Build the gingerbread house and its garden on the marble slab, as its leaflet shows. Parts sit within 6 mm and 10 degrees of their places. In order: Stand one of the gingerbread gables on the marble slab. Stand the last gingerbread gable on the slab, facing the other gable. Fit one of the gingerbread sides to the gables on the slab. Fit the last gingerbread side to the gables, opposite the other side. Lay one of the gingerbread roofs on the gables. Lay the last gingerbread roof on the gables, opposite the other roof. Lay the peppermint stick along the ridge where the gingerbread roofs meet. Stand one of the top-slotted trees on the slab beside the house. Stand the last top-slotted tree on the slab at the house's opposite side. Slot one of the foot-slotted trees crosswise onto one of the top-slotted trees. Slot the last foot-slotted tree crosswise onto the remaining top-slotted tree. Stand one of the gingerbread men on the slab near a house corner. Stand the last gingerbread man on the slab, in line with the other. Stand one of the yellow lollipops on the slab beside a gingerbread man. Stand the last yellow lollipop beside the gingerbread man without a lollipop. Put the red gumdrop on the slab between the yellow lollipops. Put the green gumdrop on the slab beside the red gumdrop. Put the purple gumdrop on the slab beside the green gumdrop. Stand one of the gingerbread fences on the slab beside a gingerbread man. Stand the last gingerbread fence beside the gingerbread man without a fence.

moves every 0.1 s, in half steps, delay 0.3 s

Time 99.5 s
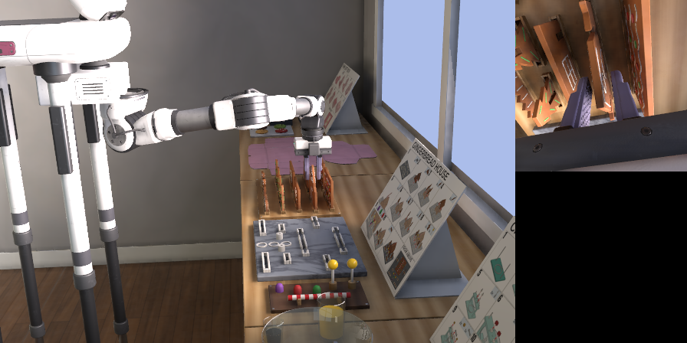C517 R541655735500600499600500503024e496580658

hold
R500500498500502500493
hold
R500500500500500500497
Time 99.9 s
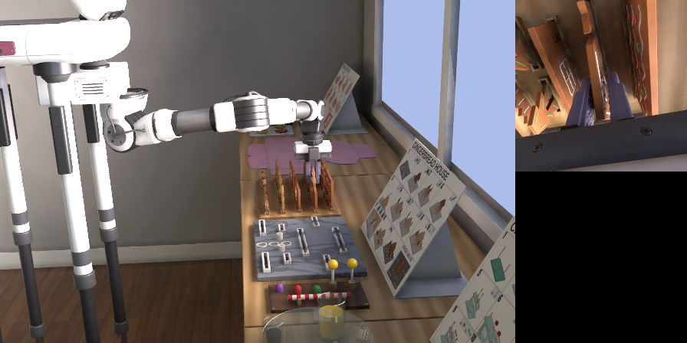C517 R541657735500600500600500503016e496582658

hold
hold
hold
R500478500500500500497
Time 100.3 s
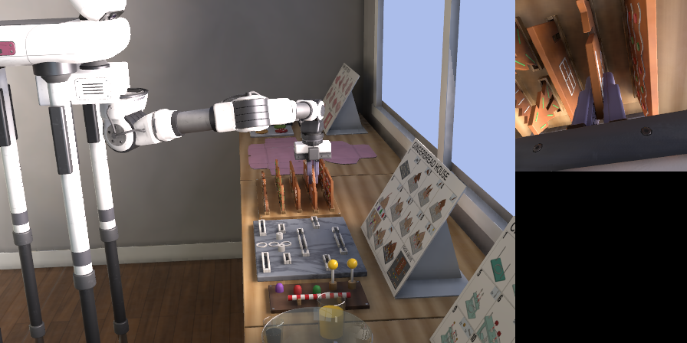C517 R541657735500600500600500503007e496582658

R501458494
R504450465500500502500
R511456434500500504500
R516474408500500504500
R517490396500500504500
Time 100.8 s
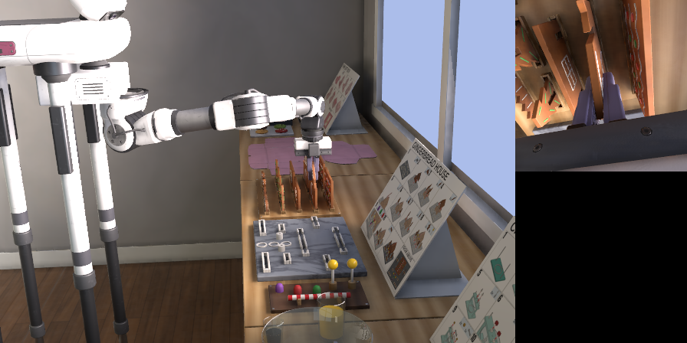C517 R541653735500600499600500503006e496579658

R516498390501500506500
R517498392501500506500
R519498391499500506500
R518498389499500506500
